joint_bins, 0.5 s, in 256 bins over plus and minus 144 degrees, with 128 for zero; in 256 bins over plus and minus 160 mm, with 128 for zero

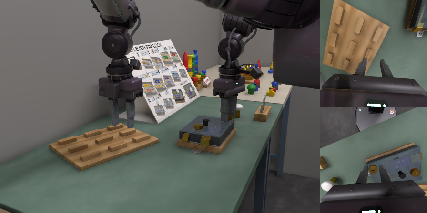R joints 132 -5 -138 122 -27 14 -161, 338 -19 914, 0 1 -100, -12 99 1, 32. L joints 113 59 -124 109 -73 7 70, 446 297 943, 0 -1 -100, -93 -37 1, 39. Torso joints 748. Base. Camera -214 708 1208, 74 -61 -28, -64 -77 -2

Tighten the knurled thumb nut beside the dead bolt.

127 129 129 128 127 128 133 0 128 128 128 128 128 128 128 90 128 128 128 128
